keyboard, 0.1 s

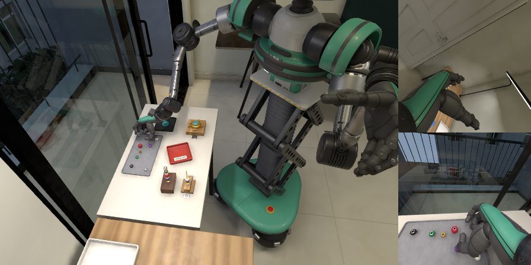R -293 878 809, -27 86 -43, -84 0 53, 16, tips 17 25 106, 17 68 108, 6 43 74, -10 40 66, -21 39 60. L 215 300 283, -93 -6 -36, -32 -31 89, 96, tips 15 12 123, 21 -106 124, 4 -106 125, -13 -107 122, -28 -104 102. Camera 912, -3 72 69, 100 4 0

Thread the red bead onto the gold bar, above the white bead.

R> a3 f5 s6 x1
